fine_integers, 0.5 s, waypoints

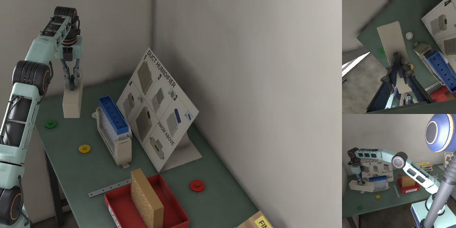R 412 540 248, 0 1 -100, 92 -40 -1, 13. Base. Camera 20 -939 1507, 35 63 -69, 89 -45 5
41191,54000,24802,-26217,-17148,-32,1304,0,0,0

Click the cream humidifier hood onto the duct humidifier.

46711,45200,29772,-23631,-20584,44,43,6,2,-1
